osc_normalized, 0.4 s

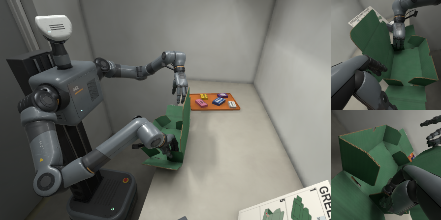R 575 -125 896, 34 -1 -94, 2 100 0, 0, tips 16 38 123, 24 52 125, 6 52 124, -13 51 120. L 557 186 1033, -14 -6 -99, -50 87 2, 95, tips 16 9 123, 29 -102 125, 6 -103 125, -18 -103 121. Base. Camera 678 -671 1483, -18 83 -53, 98 20 -3

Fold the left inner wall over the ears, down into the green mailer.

[0.000, 0.000, 0.000, 0.000, 0.000, 0.000, 1.00, 0.000, 0.000, 0.000, 0.000, 0.000, 0.000, 0.000, 0.000, 0.000, 0.000, 0.000, 0.000, -0.114, 0.505, -0.199, -0.054, 0.507, 0.551, -0.99, 0.000, 0.000, 0.000, 0.000, 0.000, 0.000, 0.000, 0.000, 0.000, 0.000, 0.000, 0.000, 0.000, 0.000, 0.000]
